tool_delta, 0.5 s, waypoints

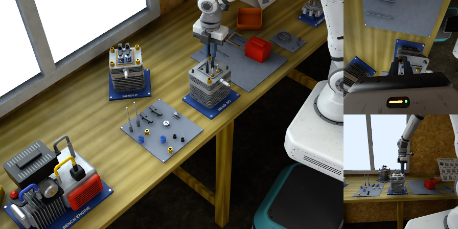R 68 1098 1271, 0 100 0, 86 0 -51, 12. Base. Camera 1247, -4 74 67, 100 6 0

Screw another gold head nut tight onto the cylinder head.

R500500500500499620510 B500500500
